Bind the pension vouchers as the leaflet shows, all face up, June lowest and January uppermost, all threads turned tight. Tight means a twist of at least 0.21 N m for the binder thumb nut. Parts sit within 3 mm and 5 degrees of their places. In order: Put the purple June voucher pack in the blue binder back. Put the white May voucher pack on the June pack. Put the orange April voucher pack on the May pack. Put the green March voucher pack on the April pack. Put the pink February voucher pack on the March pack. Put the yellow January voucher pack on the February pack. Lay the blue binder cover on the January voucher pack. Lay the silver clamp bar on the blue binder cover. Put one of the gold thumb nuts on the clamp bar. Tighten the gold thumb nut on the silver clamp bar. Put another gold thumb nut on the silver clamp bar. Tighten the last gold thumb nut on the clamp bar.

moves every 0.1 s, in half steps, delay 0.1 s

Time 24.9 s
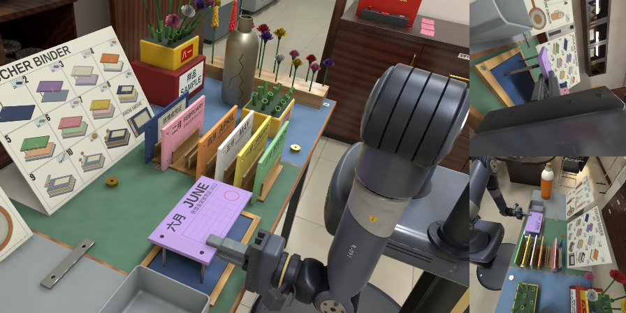C536 R499639374408505539495400502008e552551349

hold
hold
R503498503
R506496502499500502500
R506496502
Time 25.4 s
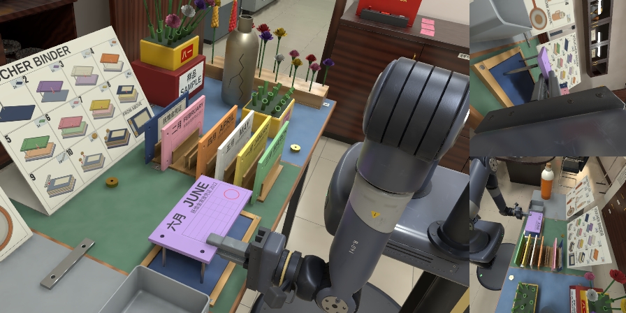C536 R500639374408505539496400502008e553551349

R504498501
hold
R499502502
R499502502
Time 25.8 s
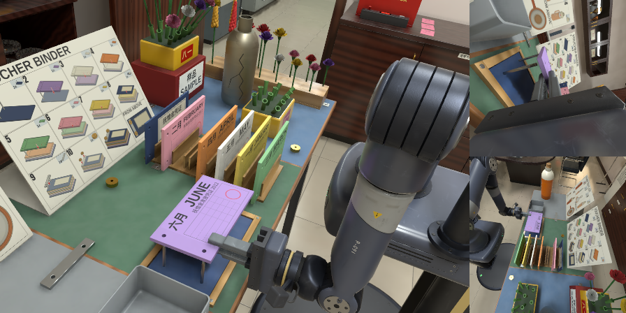C536 R500639374408505539496400503008e553552349

R500502500
R503502499
hold
R503500503
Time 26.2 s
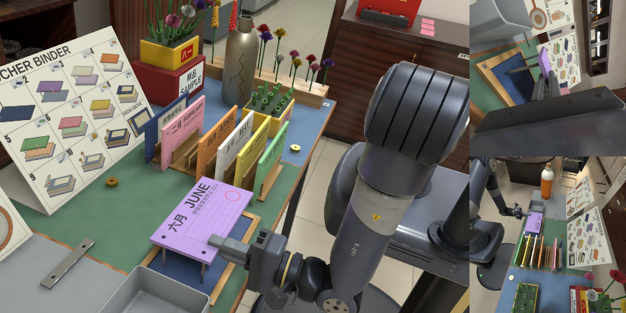C536 R500640374408505539496400503008e553552348

R502500505
R500502504
R497502503
R497504501
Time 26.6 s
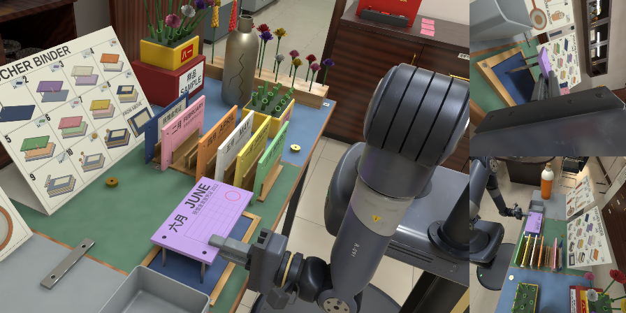C536 R500640374408504539496400502008e553553348

R498504499
R500504500
R504504501
R503504503
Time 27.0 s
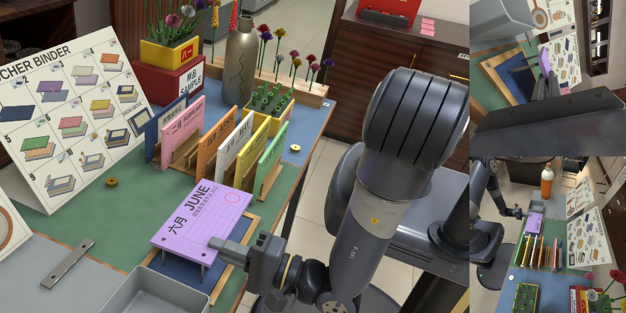C536 R500641374408505539496400503008e553554348

R500502504
R500502504
R499502502
R500506500502502501500
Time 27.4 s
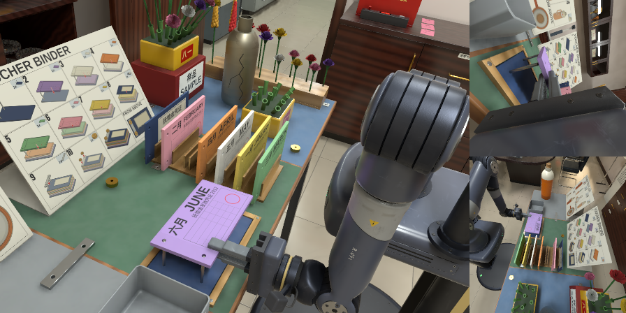C536 R500642374408505539496400503008e552555347

R499508502
R499508502
R499510502
R499510502500500500500
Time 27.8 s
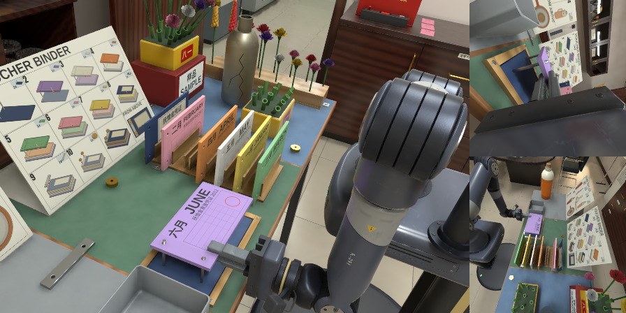C536 R500645374408504539496400502008e552557347

R499510502
R499510502
R499510502
R499510502
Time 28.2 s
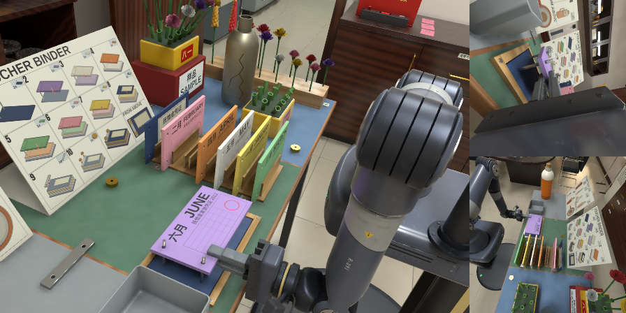C536 R500647374408505539496400502008e552560346

R499510502
R499510502
R499510502
R499510502
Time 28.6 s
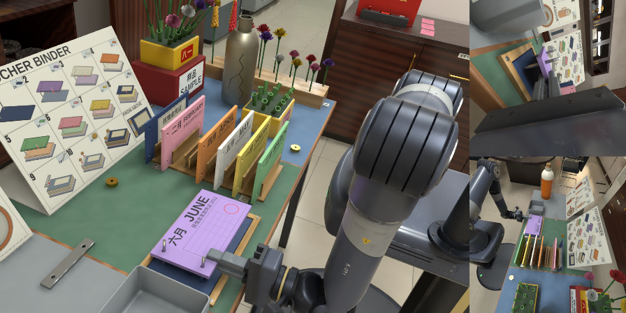C536 R500650374408505539496400502008e551562346

R499510502
R499510502
R499510504
R500506504
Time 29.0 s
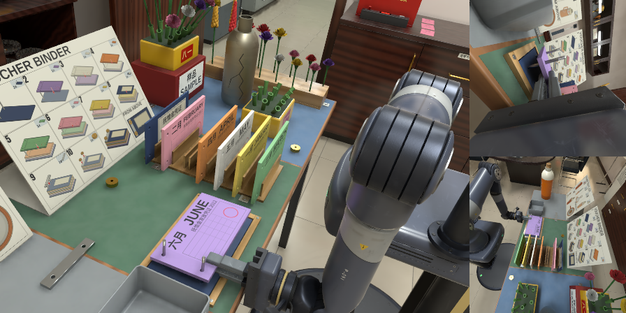C536 R500652374408505539496400502008e551565345

hold
R499500502
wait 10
R501500503500500500510
R501500503500500500506
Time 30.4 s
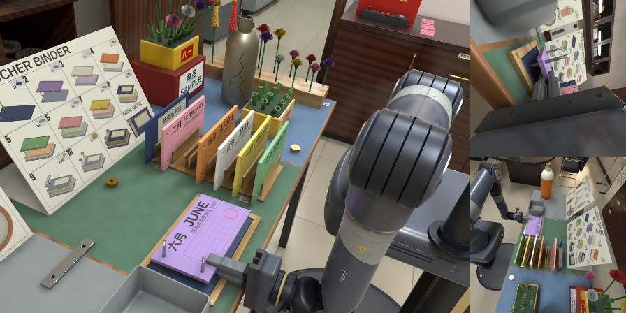C536 R500653374408505539496400503008e551565345

hold
R500498500
R506498502
R525496512
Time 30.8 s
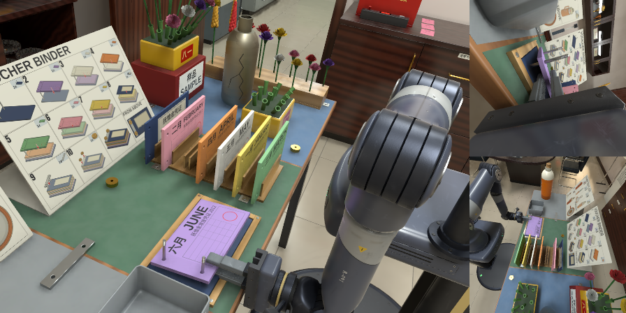C536 R500653374408505539496400502014e551565345

R545492522497502501500
R553478530491510505500
R548462536485520509500
R527454545474532516500
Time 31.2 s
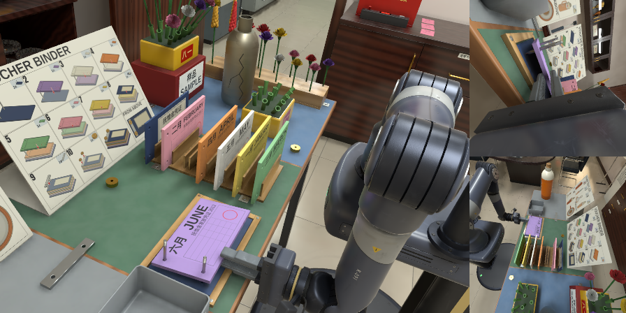C536 R510650379410504544499400507014e558562342

R508454551466542521500
R502460555462548524500
R503466553461550523503
R502468555463550522500
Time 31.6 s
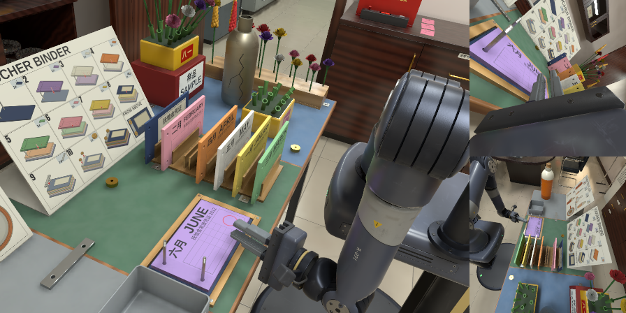C536 R512640390428506569520407529014e553550349

R502472555465548523500
R500474554464550524500
R498476553464550524504
R495476554465548523500
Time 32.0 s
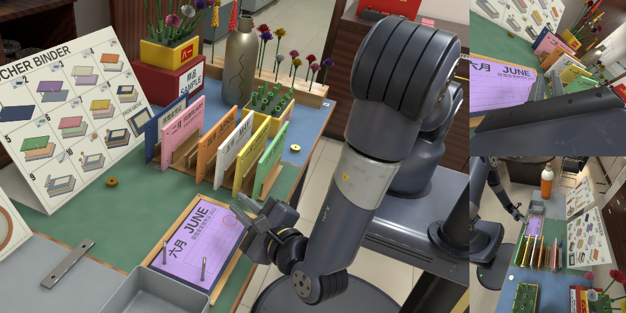C536 R512634402456518588549423540020e546538361

R493476555465548523500
R491476555464548524500
R489476554462548524505
R490476552462548524500
